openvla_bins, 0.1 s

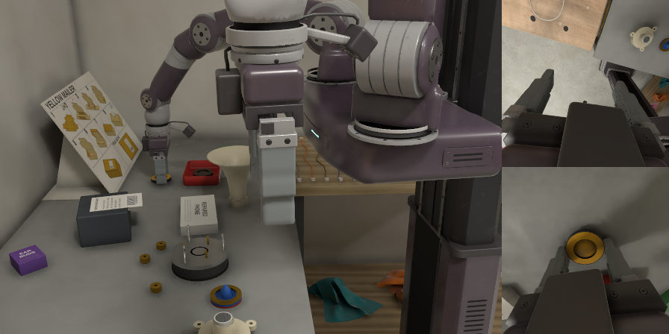R -251 23 1526, 2 93 36, -7 -36 93, 56. L 19 20 515, 4 93 36, -9 -35 93, 94. Base. Camera 1399, -3 -93 -36

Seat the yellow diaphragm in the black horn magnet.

128 128 128 128 128 128 135 128 128 128 128 128 128 255 128 128 128
